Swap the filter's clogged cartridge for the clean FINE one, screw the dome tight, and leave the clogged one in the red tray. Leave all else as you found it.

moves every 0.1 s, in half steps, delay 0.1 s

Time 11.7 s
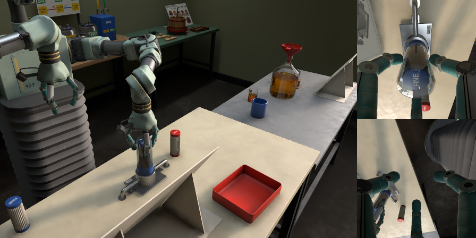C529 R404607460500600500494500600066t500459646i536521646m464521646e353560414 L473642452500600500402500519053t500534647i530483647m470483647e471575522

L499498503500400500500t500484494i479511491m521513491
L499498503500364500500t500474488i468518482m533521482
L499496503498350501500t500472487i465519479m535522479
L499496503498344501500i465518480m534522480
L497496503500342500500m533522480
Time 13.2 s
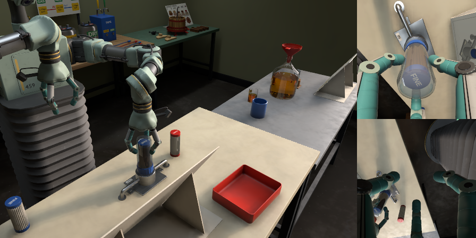C529 R404607461500600500494500600066t500459646i536521646m464521646e353561415 L474642452500600500590500456048t500531646i528485646m472483646e472585523

Re502502499 L494496500498342501500e497532491
L494496500498342501500
L496496500498342501500
L496496500501342502500
L496496500501342502500
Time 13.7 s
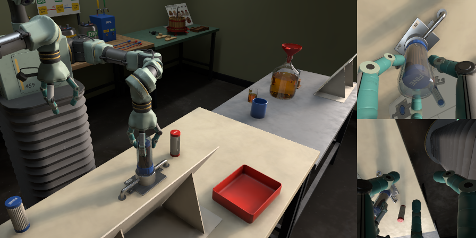C529 R404607461500600500494500600066t500459646i536521646m464521646e353560415 L474642452501600500579500561048t500531646i528484646m472483646e472590522

L496496500500350500500
L496496500500392500500
hold
L498496501498478501500
hold
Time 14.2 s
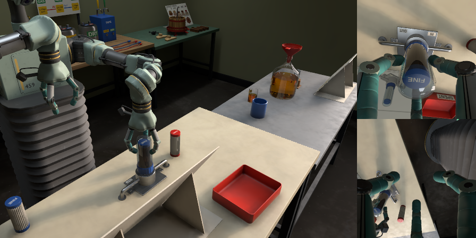C529 R404607461500600500494500600066t500459646i536521646m464521646e353561415 L473642452500600501501499600048t500531646i527484646m471484646e471595521

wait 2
Lt500485495i482509493m518512493
L496496501500502500500t500499500i499500500m501500500
L496496501500504500500t500501500i501499500m499499500
L496496501500514500500t500503500i502499500m498499500
L496498501500554500500t500503500i503498500m498499500
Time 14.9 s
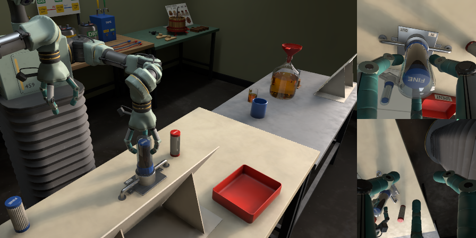C529 R404607461500600500494500600066t500459646i536521646m464521646e353561415 L473642452500600500500500600052t500534647i529483646m469482647e472595521

L496498501500600500500t500503500m498498500
L499498503499634498500
L499496503499650498500
L499496503500656500500t500501500i501499500
L498496501502658499500t500501500
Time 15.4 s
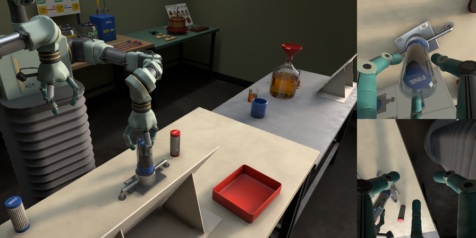C529 R404607460500600500494500600066t500459646i536521646m464521646e353561415 L473642452500600500569500573058t500537647i532482646m467480647e472591522

L498498501502658499500t500501500i501499500
L496498501500656500500t500501500
L496496501500656500500i501500500
L499496503500656500500
L499496503500658500500
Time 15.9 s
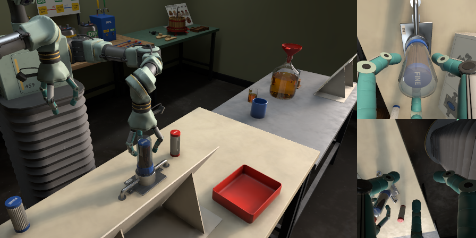C529 R404607460500600500494500600066t500459646i536521646m464521646e353561415 L473642452500600500596500471060t500538647i533481646m467480647e472585523

L498498501500658500500
L498498501500658500500
L498496501500658500500
L498496501499658498500
L498496501499658498500
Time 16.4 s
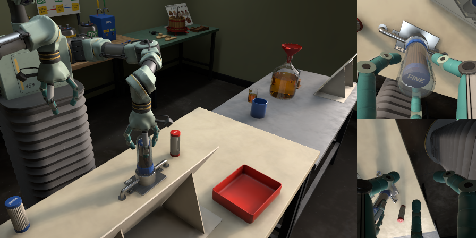C529 R404607460500600500494500600066t500459646i536521646m464521646e353561415 L473642452500600500516500401060t500538647i533481646m467480647e472580522

L497498503500658500500
L497496503500658500500
L498498501500656500500
L498498501500656500500e495496491
L498496501500658500500
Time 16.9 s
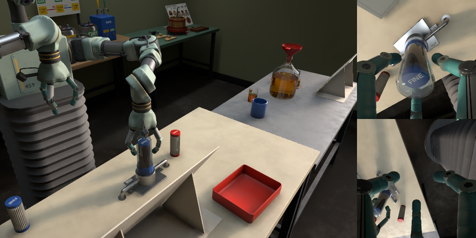C529 R404607461500600500494500600066t500459646i536521646m464521646e353561415 L473642452500600500418500442060t500538647i533481646m467480647e471576522

L498496501500650500500
L498498501500608500500
L498498501499560498500
hold
hold
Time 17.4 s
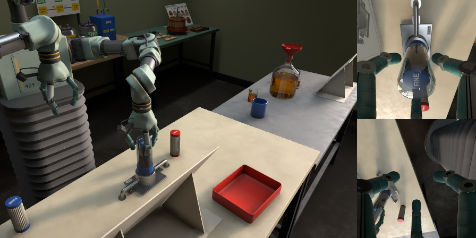C529 R404607460500600500494500600066t500459646i536521646m464521646e353561414 L473642451500600500402500518060t500538647i533481646m467480647e471574522

hold
hold
Lt500495500i496502500m504503500
L497496503501498502500
L497496503501496502500t500495500m504503500
L497498503501486502500t500495500i496502500m500501500
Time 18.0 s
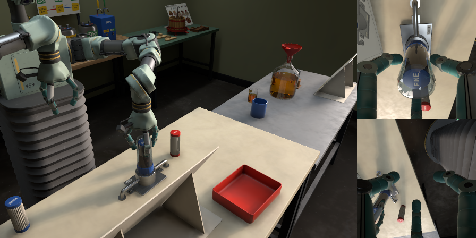C529 R404607460500600500494500600066t500459646i536521646m464521646e353561414 L473642451500600500402500519054t500534647i530483646m469482647e471574522

L496498501500446500500t500499500
L496498501500400500500t500494498i493504498m508505497
L498498501500366500500t500484494i480511492m523513491
L499498503500350500500t500474489i468518483m534520482
L499496503500344500500t500473487i466519480m535521480
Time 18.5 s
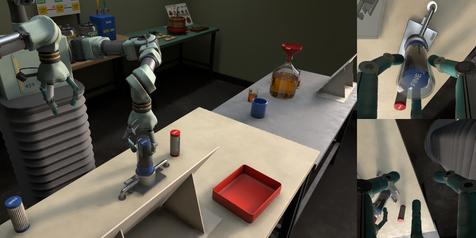C529 R404607460500600500494500600066t500459646i536521646m464521646e353560414 L473642451500600500406500466049t500531646i529484646m471483646e471575522

L497496503500342500500t500473488i466518481m534520481
L497494503500342500500i465517481e501524491
L497494503500342500500t500474488
L497494503500342500500
L497494503500342500500
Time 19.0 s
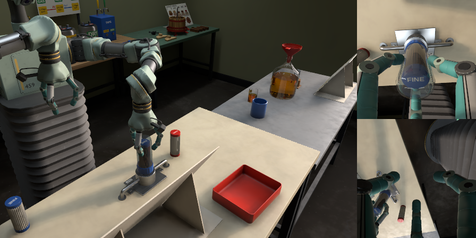C529 R404607460500600500494500600066t500459646i536521646m464521646e353561414 L474642451500600500489500401048t500531646i529485646m472483646e471578522

L495496504500342500500
L494496502500342500500
L494494502500342500500
L494494502500342500500i465516481
R496498501 L494494502500342500500
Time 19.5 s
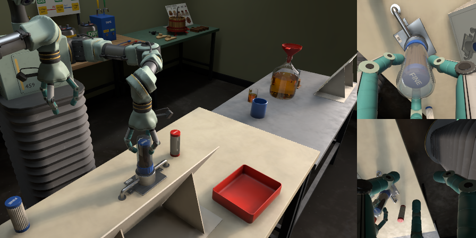C529 R404607461500600500494500600066t500459646i536521646m464521646e353560415 L474642451500600500584500446048t500531646i529485646m472483646e472582522

L494494502500342500500
L494496500498342501500e498530494
L494496500498342501500
L494494500500342500500
L494494500500342500500i464515481
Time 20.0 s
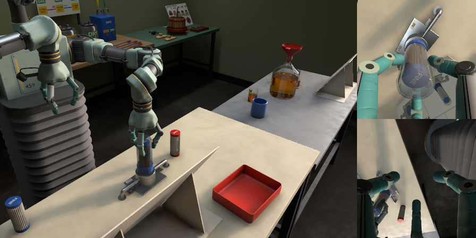C529 R404607461500600500494500600066t500459646i536521646m464521646e353561414 L474642452500600500585500552048t500531646i529485646m472484646e472587523

Re499502498 L493496498500342500500e493534488
L495496498500350500500
L495496498500392500500
L496496500500440500500
L497496499
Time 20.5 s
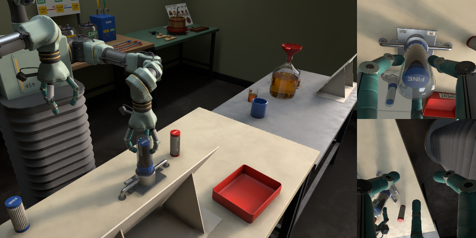C529 R404607461500600500494500600066t500459646i536521646m464521646e353561414 L473642452500600501504499600048t500531646i528484646m471484646e472592522

hold
Lm535518481
hold
Lt500486495i481508493m519510493
L496496500t500501500i499500500m500501500
L496496501499504498500t500502500i501499500m499500500
L496496501500506500500t500502500i502499500m498499500
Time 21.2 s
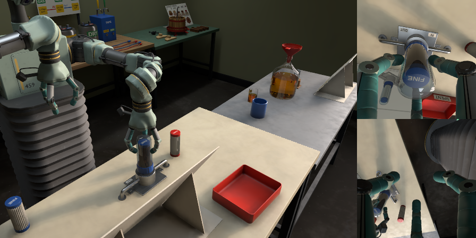C529 R404607461500600500494500600066t500459646i536521646m464521646e353561414 L473642452500600500498500600051t500533646i529484646m470484647e472593521

L497498503500532500500t500502500i503498500m498498500
L497498503500578500500t500502500m498498500
L497498503500620500500t500502500
L498496501500646500500
L498496501500654500500t500502500
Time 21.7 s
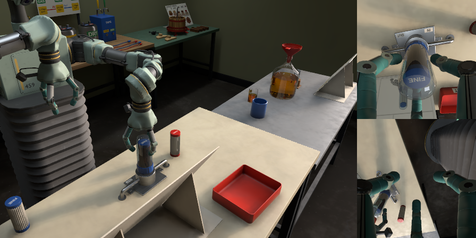C529 R404607460500600500494500600066t500459646i536521646m464521646e353561414 L473642452500600500542500591057t500536646i532482646m467482647e472591522

L498496501500656500500t500502500i501499500
L498496501500658500500
L498496501500658500500
L499498503500658500500m500499500
L498498501500658500500e495484493
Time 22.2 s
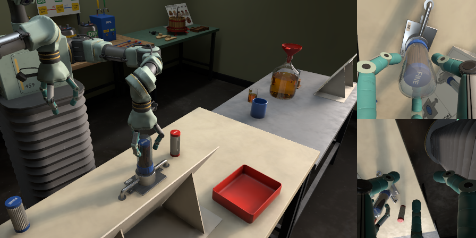C529 R404607460500600500494500600066t500459646i536521646m464521646e353561414 L473642452500600500600500503060t500538646i533481646m467481647e472585522

L499498503500658500500
L498496501500658500500
L496496501500656500500
L496496501500656500500
L496498501500658500500
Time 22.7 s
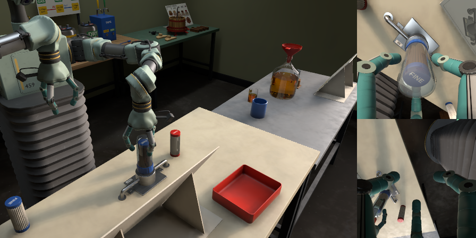C529 R404607460500600500494500600066t500459646i536521646m464521646e353560414 L473642452500600500547500412060t500538646i533481646m467481647e472580522

L498496501500658500500
L498498501500658500500
L498496501500658500500
L499496503500658500500
L499496503500658500500
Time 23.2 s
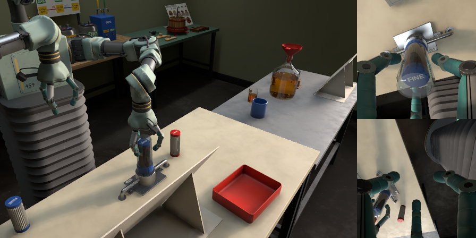C529 R404607460500600500494500600066t500459646i536521646m464521646e353561414 L473642452500600500442500419060t500538646i533481646m467481647e471576522

L496496501500630500500
L496498501500584500500
hold
hold
hold
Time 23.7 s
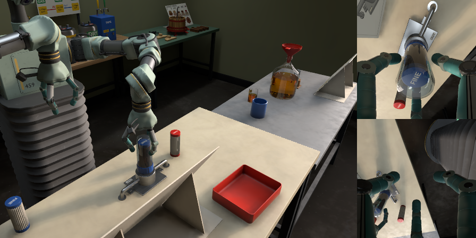C529 R404607460500600500494500600066t500459646i536521646m464521646e353560414 L473642452500600500403500475060t500538646i533481646m467481647e470574522

hold
L499496503500498500500t500497500i497502500m504502500
Lt500496500m504503500
L499498503500496500500i496502500m504503500
L498498501500486500500t500496500i497502500m504503500
L498498501500446500500t500496501i500500501m500500499e499516498
L496496501500400500500t500501500m501501499
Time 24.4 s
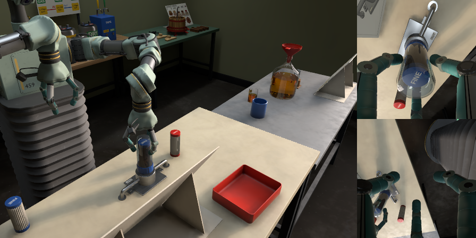C529 R404607460500600500494500600066t500459646i536521646m464521646e353560414 L474642452500600500404500473053t500534646i530483646m470483647e470574522

L497496503500364500500t500491497i486507496m515509495
L498496501500350500500t500480492i472515487m527516488
L498494501500344500500t500472488i464520480m534520481
L498494501499342498500i466519480
L496492501499342498500i466519481
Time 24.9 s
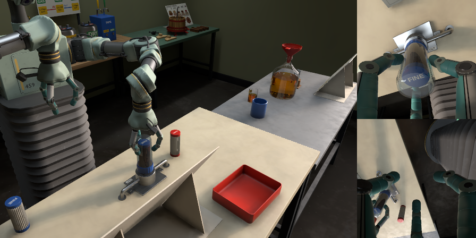C529 R404607460500600500494500600066t500459646i536521646m464521646e353561414 L473641452499600500457500410048t500532646i529484646m473484646e471577522

L497492503499342498500
L497492503500342500500e500526496
L497492503500342500500
L497492503500342500500
L497490503500342500500
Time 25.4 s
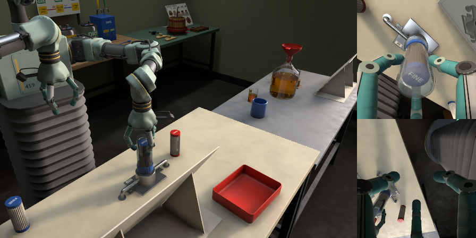C529 R404607460500600500494500600066t500459646i536521646m464521646e353561415 L473641451500600500562500422048t500532646i529484646m473484646e472581523

L497490503500342500500
L497490503500342500500
L495490504500342500500
L495490504500342500500
L494488502500342500500
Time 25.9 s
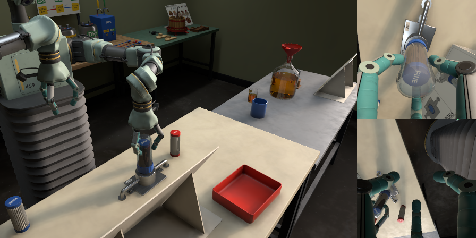C529 R404607460500600500494500600066t500459646i536521646m464521646e353560415 L474641451500600500598500521048t500532646i529484646m473484646e472585523

L494488502500342500500
Re499502498 L494488502500342500500e493530488
L494488502500350500500
L494488502500392500500
L494490502500440500500
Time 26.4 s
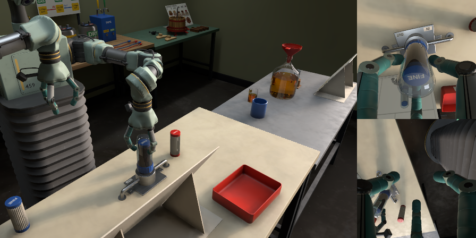C529 R404607460500600500494500600066t500459646i536521646m464521646e353560415 L474641452500600500525500597048t500532646i529484646m473484646e472590522

Li467520481
hold
hold
L498498501
hold
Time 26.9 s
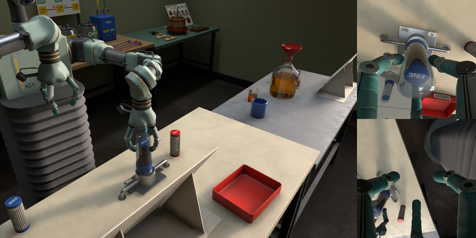C529 R404607460500600500494500600066t500459646i536521646m464521646e353560415 L473640452500600500498500600048t500532646i529484646m473484646e472591522

L496492501
L498474501
L498450501
L499426503
L497412503
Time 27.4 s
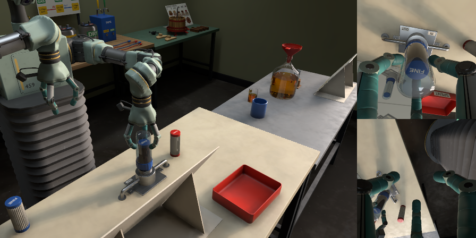C529 R404607460500600500494500600066t500459646i536521646m464521646e353560414 L474636451500600500499500600048t500532646i529484646m473484646e472589521

L497402503
L496400501
L498396501
L496398501
L497406503
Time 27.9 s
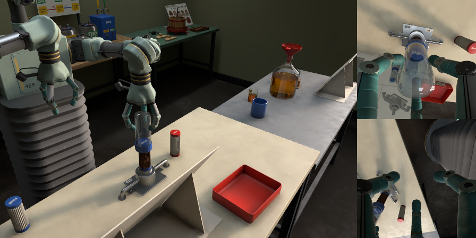C529 R404607460500600500494500600066t500459646i536521646m464521646e353560414 L474617452500600500499500600048t500532646i529484646m473484646e470576520

L497424503
L497450503
hold
hold
hold
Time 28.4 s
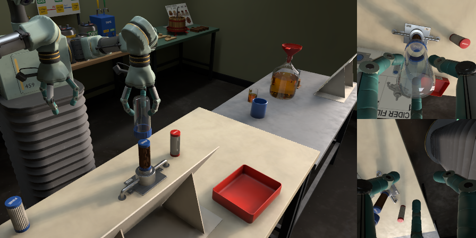C529 R404607460500600500494500600066t500459646i536521646m464521646e353560415 L473605452500600500499500600048t500532646i529484646m473484646e467566519

hold
B501501502
B503503509
B507507519
Li468520481m532520481 B510511529
R506500504500500500500 B514515539
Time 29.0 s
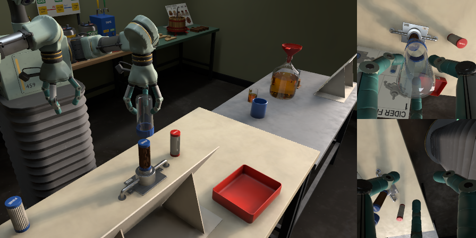C529 R407606462500600500491500600066t500459646i536521646m464521646e358560415 L476604455500600500496500600048t500532646i529484646m473484646e469566522

B517518549
B520521557
B521524564
B523527570
R498496505 B525529576
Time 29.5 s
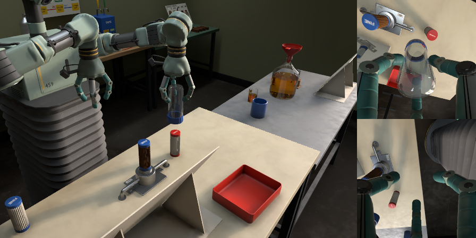C529 R433607475500600500473500596066t500459646i536521646m464521646e393561420 L503605481500600500478499598048t500532646i529484646m473485646e483566546

B527531580
B527532582
B528532583
B528532584
B527532583
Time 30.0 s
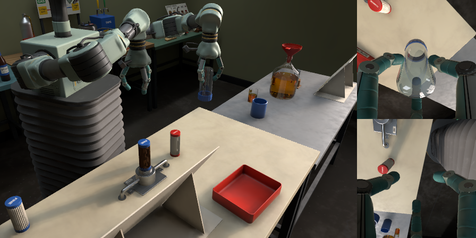C529 R468607505500600500447500585066t500459646i536521646m464521646e446561441 L534605531500600500451500587048t500532646i529484646m473485646e495566587

B526531580
B525529576
B523527570
B521524564
B519521557
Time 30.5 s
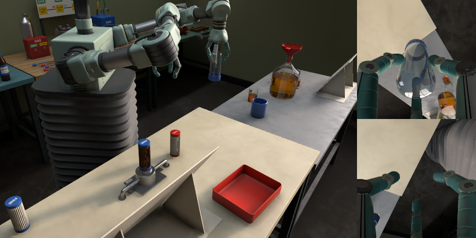C529 R492607544500600500425500566066t500459646i536521646m464521646e489561475 L548605587500600500428500570048t500532646i529484646m473485646e495566630

B517518549
B514515539
B510511529
B507507520
hold
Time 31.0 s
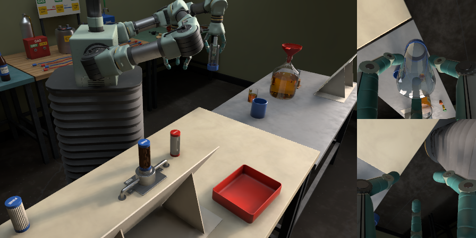C529 R501607569500600500415500553066t500459646i536521646m464521646e509561500 L549605621500600500418500557048t500532646i529484646m473485646e490566654

hold
hold
hold
hold
hold
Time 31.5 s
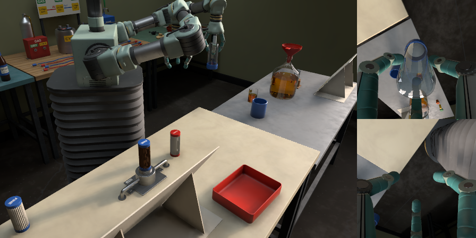C529 R501607570500600500414500552066t500459646i536521646m464521646e511561503 L548604622500600500417500556048t500532646i529484646m473485646e489566656

R500504477
R499508445
R499516406
R499520383
R500524368 Li468521482
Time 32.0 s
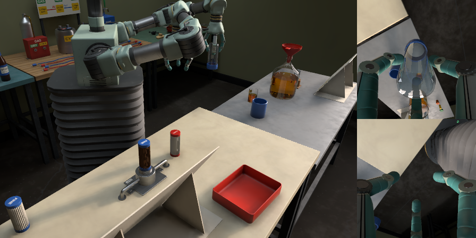C529 R502608564500600500414500552066t500459646i536521646m464521646e510562496 L548605623500600500417500556048t500532646i529484646m473485646e489566656

R497524365
R492524364
R488524364
R484522365
R480522365
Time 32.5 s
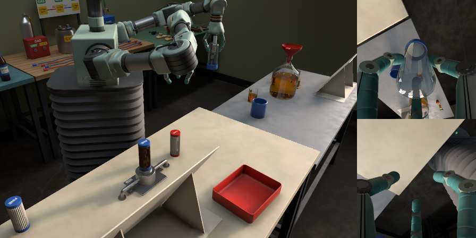C529 R502614537500600501414500552066t500459646i536521646m464521646e501568468 L548605623500600500417500556048t500532646i530485646m473485646e489566656

R476520366
R472520366
R468516369
R464516368
R458514370
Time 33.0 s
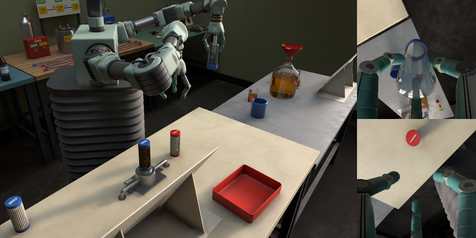C529 R498618509500600501414500552066t500459646i536521646m464521646e479574442 L548605623500600500417500556048t500532646i530485646m473485646e489566656

R455514372
R449512374
R447512375
R442510377
R440508377
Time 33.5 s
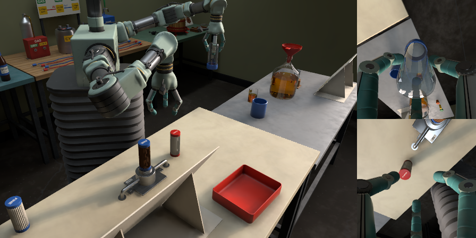C529 R489622482500600501414500552066t500459646i536521646m464521646e451584426 L548605623500600500417500556048t500532646i530485646m473485646e489566656

R437508381
R436508385 Lm531521481
R444506401e386508497
R455502425e412490503
R473498455
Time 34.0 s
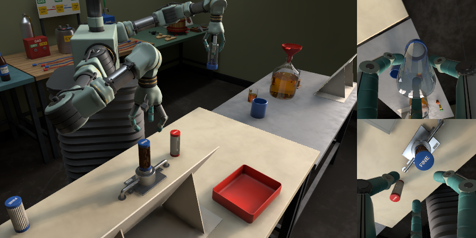C529 R477624458500600502415499552066t500459646i536521646m464521646e422593422 L548605623500600500417500556048t500532646i529485646m473485646e489566656

hold
R495496493
hold
hold
hold
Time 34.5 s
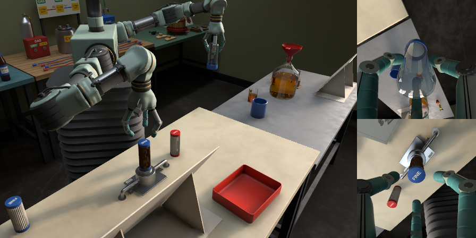C529 R474624452500600501414500552066t500459646i536521646m464521646e415592423 L549605623500600500417500556048t500532646i529485646m473485646e489566656

hold
hold
R498496505
hold
hold
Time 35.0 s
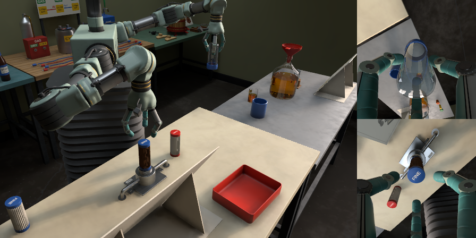C529 R474624452500600500414500552066t500459646i536521646m464521646e415592423 L548605623500600500417500556048t500532646i529485646m473485646e489566656

hold
hold
R496516501t500504500i496498500m504498500
R496534501498500501500 L496496501
R496550501t500504500i496498500m504498500
R496558501t500504500i496498500m504498500
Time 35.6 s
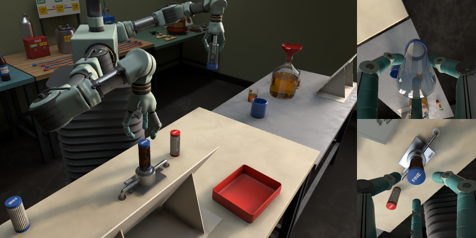C529 R474628452500600500414500552060t500462646i533519647m467519647e414592423 L548605623500600500417500556048t500532646i529485646m473485646e489566656

R496560501t500504500i496497500m504497500
R496562501t500504500i496497500m504497500
R496556501t500504500i496497500m504497500
R498548501499500498500t500504500i496498500m504498500e490520502
R498530501t500504500i496498500m504498500
